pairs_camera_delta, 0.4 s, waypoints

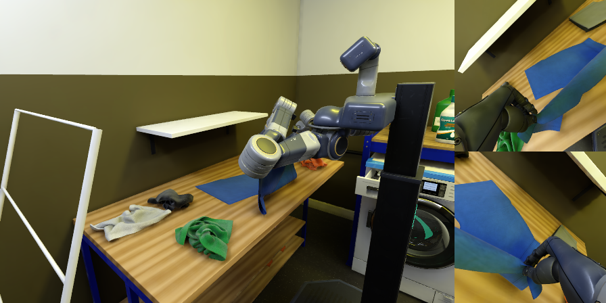R 336 29 1320, 10 97 22, -75 -7 66, 0, tips 16 39 125, 21 53 127, 6 54 126, -13 47 122, -28 49 110. L 153 33 993, 9 97 22, 71 9 -70, 0, tips 14 -41 125, 22 -54 127, 3 -53 125, -13 -47 121, -28 -49 109. Base. Camera 1354, -3 -96 -28

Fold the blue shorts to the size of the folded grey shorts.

R: position x=+2 y=-1 z=-2 rotation rx=+0.1 ry=+0.0 rz=+0.2 thumb thumb_x=+6 thumb_y=+47 thumb_z=-29 index index_x=-3 index_y=-28 index_z=-14 middle middle_x=-2 middle_y=-14 middle_z=-8 ring ring_x=+0 ring_y=+0 ring_z=+0 little little_x=+0 little_y=+0 little_z=+0 | L: position x=+2 y=+0 z=-2 rotation rx=+0.0 ry=+0.0 rz=+0.1 thumb thumb_x=+7 thumb_y=-45 thumb_z=-29 index index_x=-4 index_y=+28 index_z=-14 middle middle_x=+2 middle_y=+11 middle_z=-6 ring ring_x=+0 ring_y=+0 ring_z=+1 little little_x=+0 little_y=+0 little_z=+0
